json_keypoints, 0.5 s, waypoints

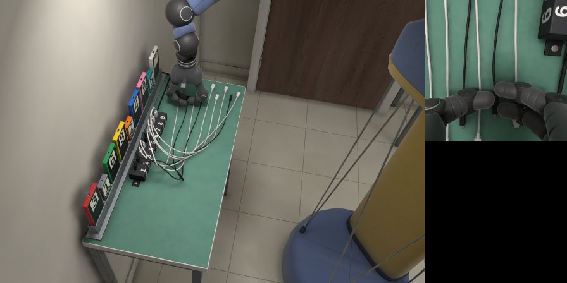R 523 -612 811, 2 3 -100, 83 -56 -1, 1, tips 0 -14 158, 15 7 160, -15 13 160. Base. Camera 896 324 1889, -28 -54 -79, -91 41 4
{"arm": {"points": [521.0, -616.4, 930.5, 514.2, -606.3, 810.7, 531.6, -618.2, 810.5], "thumb": [0.0, -13.6, 158.3], "index": [15.2, 7.0, 160.3], "middle": [-15.2, 13.0, 159.9]}, "base": [0.0, 0.0, 0.000]}

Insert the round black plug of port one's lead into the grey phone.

{"arm": {"points": [524.0, -613.5, 972.7, 518.8, -603.0, 852.8, 535.6, -614.6, 852.8], "thumb": [0.0, -8.4, 155.7], "index": [15.2, 3.0, 157.8], "middle": [-15.2, 8.1, 157.7]}}
